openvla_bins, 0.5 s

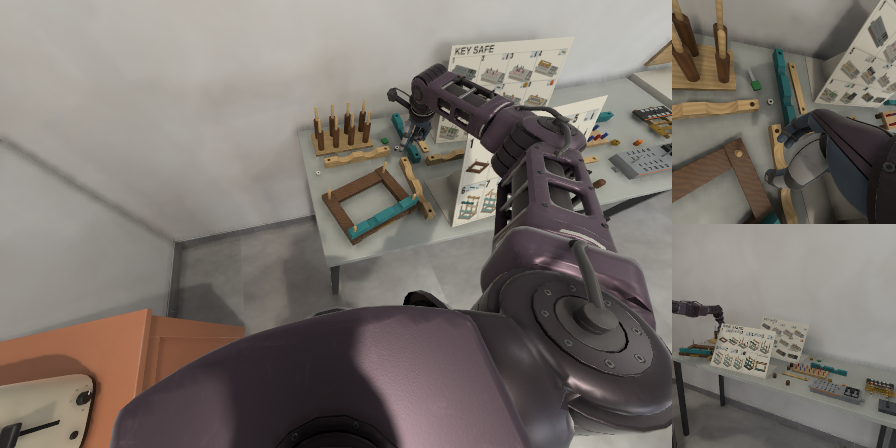R 209 -239 682, -22 69 69, 52 -51 68, 38, tips 13 14 104, 20 64 106, 5 65 105, -9 33 56, -18 33 50. Base. Camera 643, 0 -45 -89

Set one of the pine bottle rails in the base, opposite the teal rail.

154 152 140 138 180 175 121 128 128 128 128 128 128 128 128 128 128 128 128 128 128 128 128 128 128
